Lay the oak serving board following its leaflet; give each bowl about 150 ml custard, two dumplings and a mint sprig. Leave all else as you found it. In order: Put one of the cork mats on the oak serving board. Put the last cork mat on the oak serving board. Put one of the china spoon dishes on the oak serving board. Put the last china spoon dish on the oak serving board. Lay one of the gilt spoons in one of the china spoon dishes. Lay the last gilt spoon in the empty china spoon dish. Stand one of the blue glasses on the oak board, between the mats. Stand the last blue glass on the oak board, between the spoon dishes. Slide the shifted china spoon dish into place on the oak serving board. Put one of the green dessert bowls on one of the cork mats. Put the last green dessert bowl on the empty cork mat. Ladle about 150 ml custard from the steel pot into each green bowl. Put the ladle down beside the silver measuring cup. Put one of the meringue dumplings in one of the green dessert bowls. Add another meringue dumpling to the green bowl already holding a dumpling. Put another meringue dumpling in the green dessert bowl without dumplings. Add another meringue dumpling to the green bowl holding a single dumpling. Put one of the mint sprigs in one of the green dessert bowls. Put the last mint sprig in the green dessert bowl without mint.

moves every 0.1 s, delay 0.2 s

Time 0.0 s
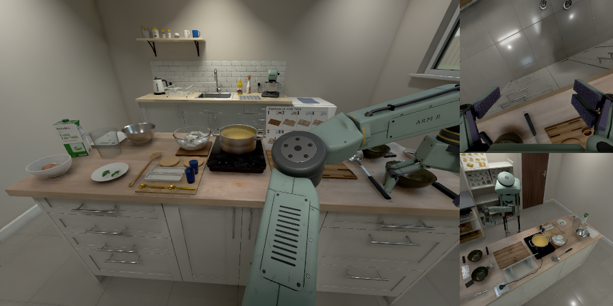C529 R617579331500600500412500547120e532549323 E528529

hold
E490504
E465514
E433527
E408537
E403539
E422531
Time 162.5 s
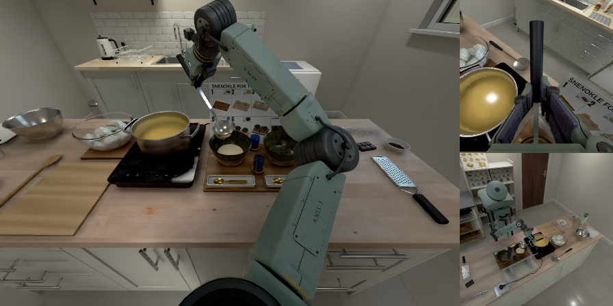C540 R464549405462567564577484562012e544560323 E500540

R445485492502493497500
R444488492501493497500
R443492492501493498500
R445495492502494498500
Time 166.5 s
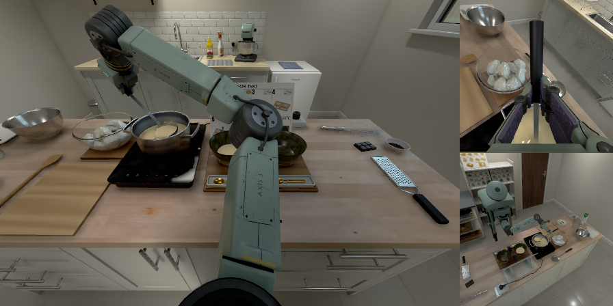C540 R410554398455567559561475575012e512554332 E500540

R502495502497500501500
R505494505494500503500
R507493508491500506500
R509493510490500508500
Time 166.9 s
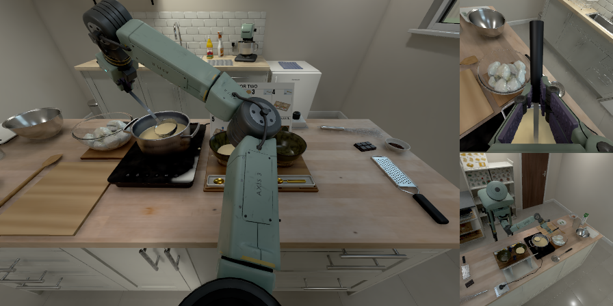C540 R411551398454568557562478576012e511554332 E500540

R509494511490500508500
R507494509492500506500
R504495506495500504500
R502497502497500502500
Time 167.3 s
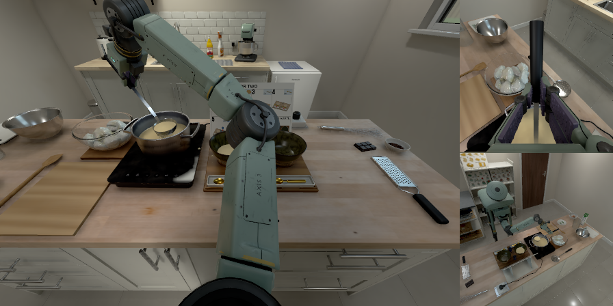C540 R414549402447570548563495577012e511556333 E500540

hold
hold
hold
hold
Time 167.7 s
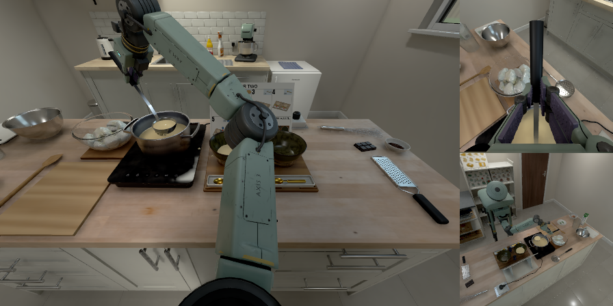C540 R415548404444570545563500578012e511556333 E500540

hold
hold
hold
hold
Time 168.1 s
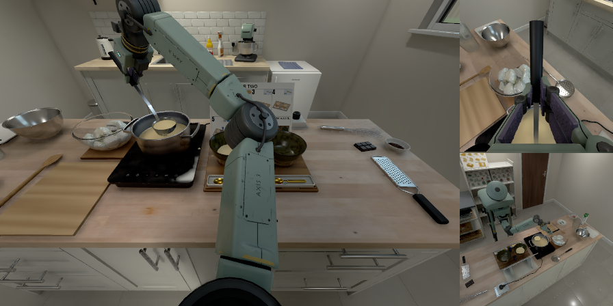C540 R415548404444570545563500578012e511556333 E500540

hold
hold
hold
hold
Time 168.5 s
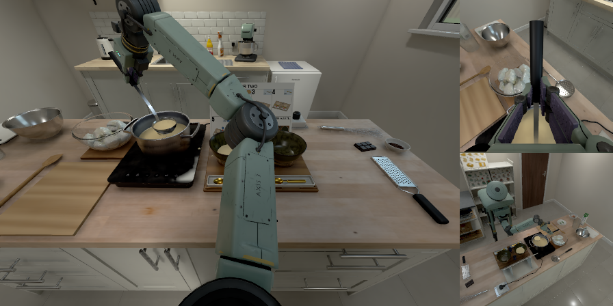C540 R415548403445570545563500578012e511556333 E500540

R500498499
R500490499
R500482500
R502479500
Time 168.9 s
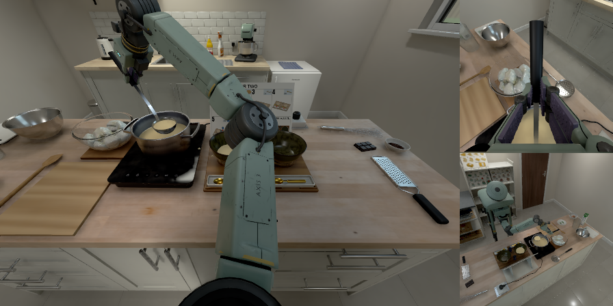C540 R415548403445570545563500578012e510555333 E500540

R505483500
R513488500500501500500
R521494501500502500500
R532499503500503500500e522506499
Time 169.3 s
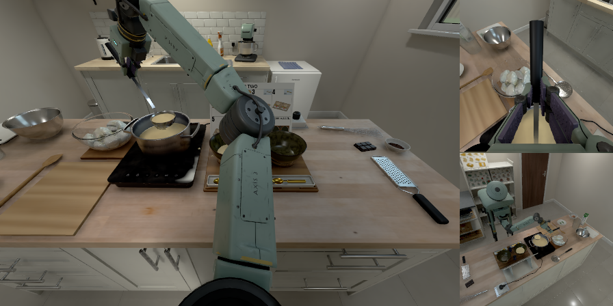C540 R416540403445570545563500578012e509551332 E500540

R541502504499504500500
R549505505499505500500
R552507505499506499500
R552510505499506499500
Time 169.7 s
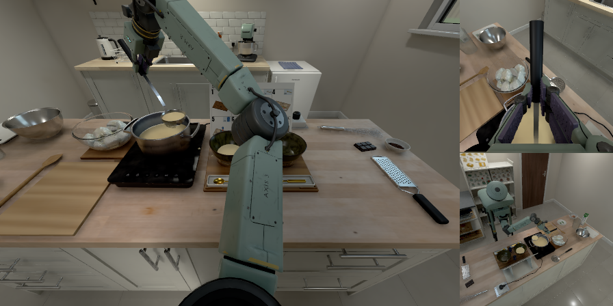C540 R430540405446569548567500574012e521554330 E500540

R552512506499506499500
R551515506499506499500
R551517505499507499500e533517489
R548517505499506499500
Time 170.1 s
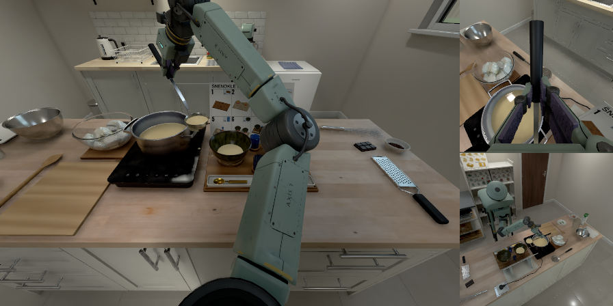C540 R452544407451569553573500568012e537559327 E500540

R547517505499506499500
R540515504499505500500
R533514503499504500500
R526513502
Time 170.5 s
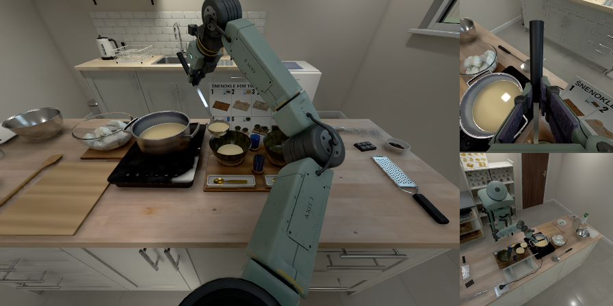C540 R472552409456570557579500562012e548566322 E500540

R518512501500502499500
R508507499501501498500
R500504496502500497500
R496501493505500495500
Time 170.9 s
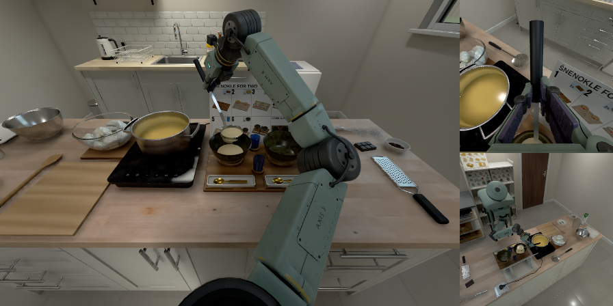C540 R481557410458569559581500559012e554570319 E500540

R493500491507500493500
R492500490508500492500
R491500489508500492500
R492501489508500493500
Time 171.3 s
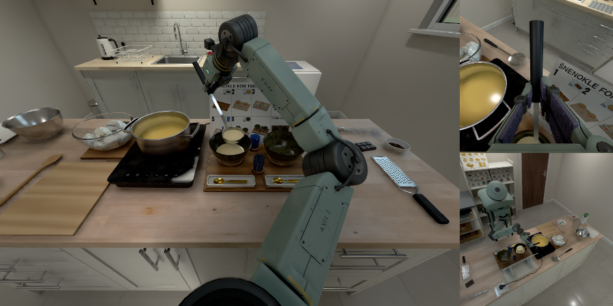C540 R479557407463567564580489558012e556569317 E500540

R492501489508500493500
R492502490507500493500
R492502490507500493500
R492502489508500492500
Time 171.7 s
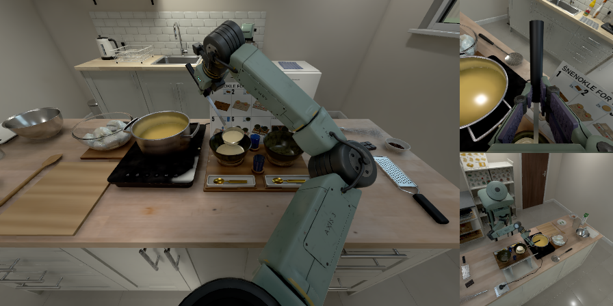C540 R476558403470562572579473556012e558568315 E500540

R492503489509500492500e504501497
R491504489508500492500e502501499
R491505490508500492500e502498498
R491504489509500492500e503494496
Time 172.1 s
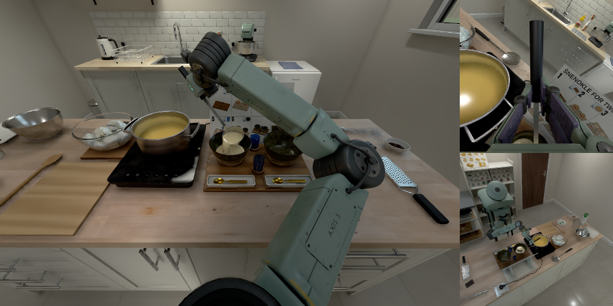C540 R473559398476555580575459551012e559568314 E500540

R491504488510500492500
R491505487510500491500
R490506487510500490500
R490507488511500490500
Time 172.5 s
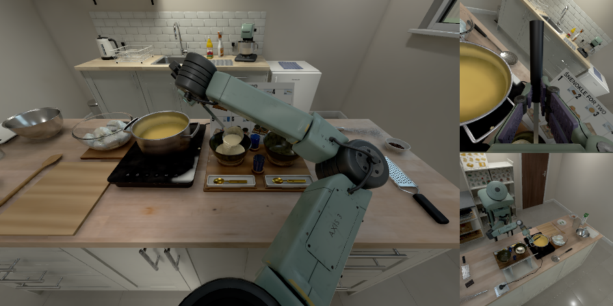C540 R469561394481546587570444545012e560566313 E500540

R489508488512500490500
R489509487513500489500
R490509487512500489500
R491509489511500491500
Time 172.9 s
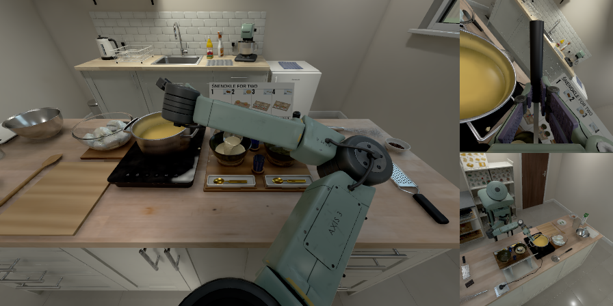C540 R464565389487533594560428534012e559563313 E500540

R493508491509500493500
R495506494506500495500
R497504496504500496500
hold
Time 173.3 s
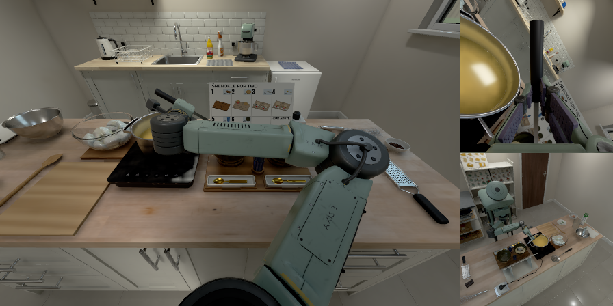C540 R461568384490520598551417522012e557561314 E500540

R499501499501500499500
R500501500501500499500
hold
hold
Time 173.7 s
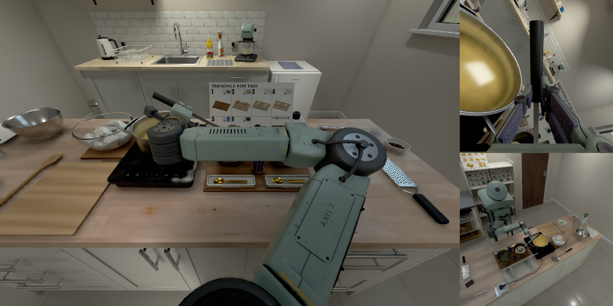C540 R460569383490517598549415520012e556561314 E500540

hold
hold
hold
hold
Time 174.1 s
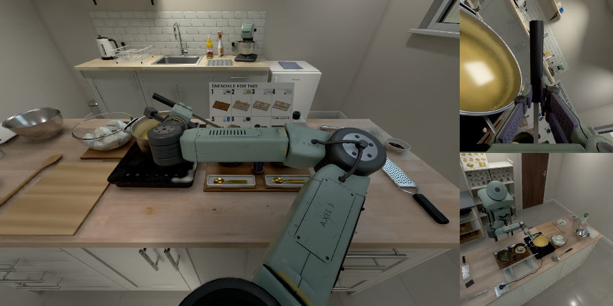C540 R460569384490517598549415519012e556561314 E500540

R503495503496500503500
R506491507492500507500
R509488512488500510500
R511488514486500511500
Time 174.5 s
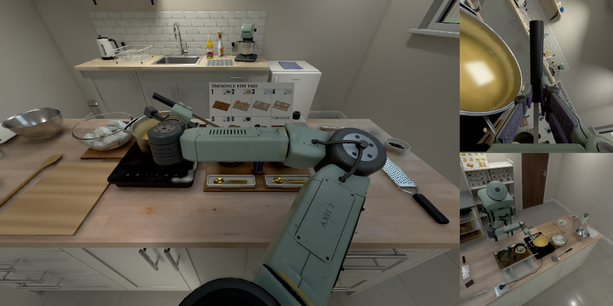C540 R461568384490520597552417522012e557562314 E500540

R513487516484500512500
R514488516484500512500
R514489517484500512500
R514491517485500512500
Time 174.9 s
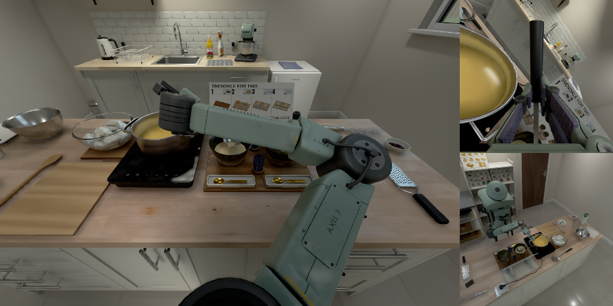C540 R466563390485538591564433538012e559564313 E500540

R514492518485500512500
R515493518485500512500
R515493518485500513500
R515494518485500513500
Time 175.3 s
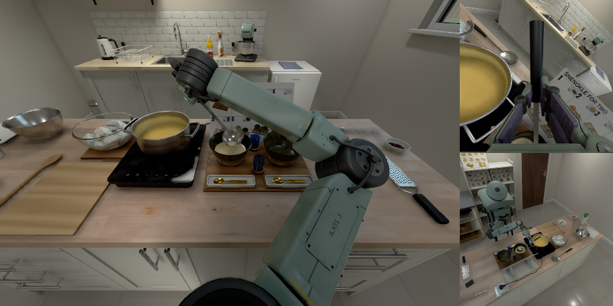C540 R472560398477554581574456550012e559567314 E500540

R513496516487500511500
R511496513489500509500
R505494508493500505500
R497490504497500502500
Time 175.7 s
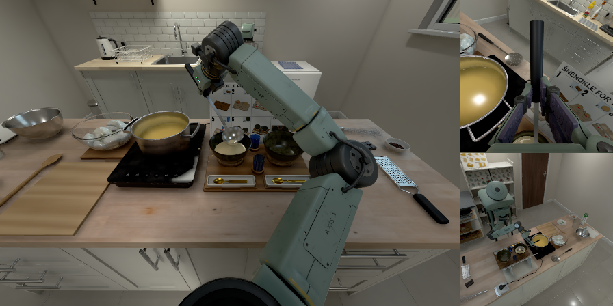C540 R477558405466564569580481557012e557569316 E500540

R485486500500499500500
R474483497500498499500
R460481495500496498500
R450479494501495497500
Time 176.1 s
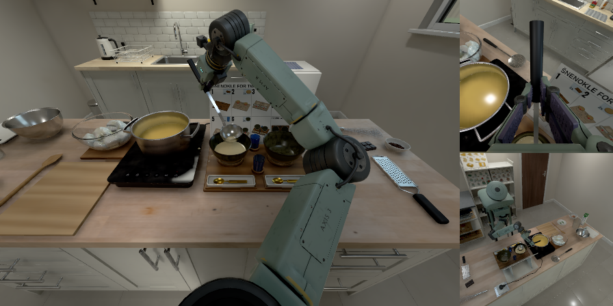C540 R474553406463566565580486559012e552564319 E500540

R446480493502494497500
R444481492502493497500
R443485491502493498500
R443488491501493498500e460487512
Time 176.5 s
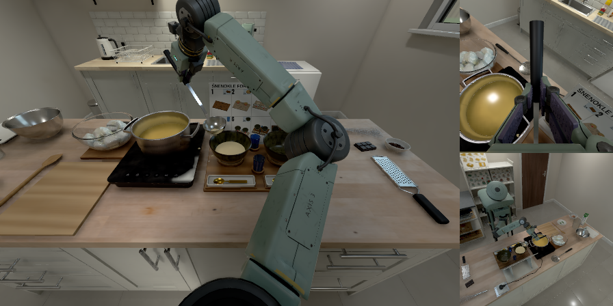C540 R454545404461567563574482565012e538555325 E500540

R443491492501493497500e458490511
R444494492502494497500
R446498493502495498500
R453500493501495499500
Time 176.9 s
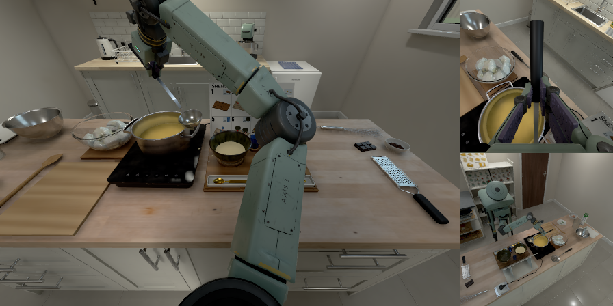C540 R431541400458568560567479571012e521550329 E500540

R466504496501496499500
R476507497501497499500
R485513497502499498500
R491519495504500496500
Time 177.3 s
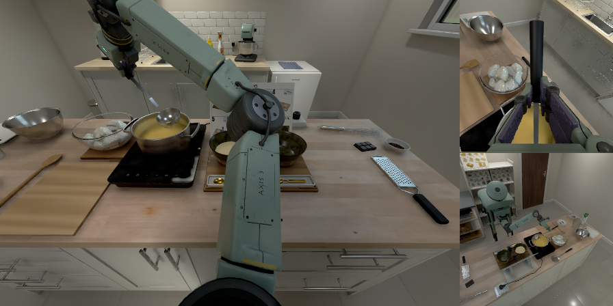C540 R413542398455568559562476575012e509548331 E500540

R494529493507500494500
R493536490509500492500
R493538490509500492500
R493535491509500492500
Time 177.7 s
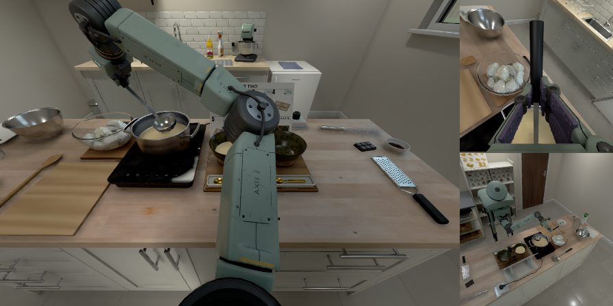C540 R409551396459565564560466573012e511551331 E500540

R494531492508500493500
R495528493507500493500e499507503
R496522494505500495500
R497516496503500497500
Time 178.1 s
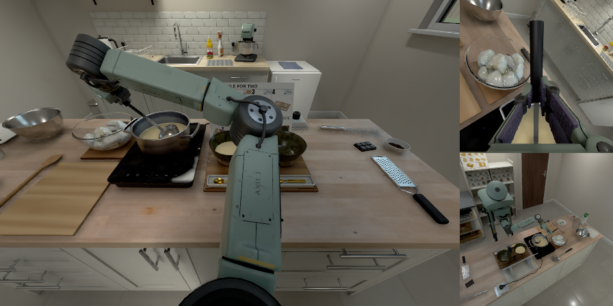C540 R406565392466561572555451568012e512553332 E500540

R498508498
R499504499501500499500
hold
R501501501499500501500
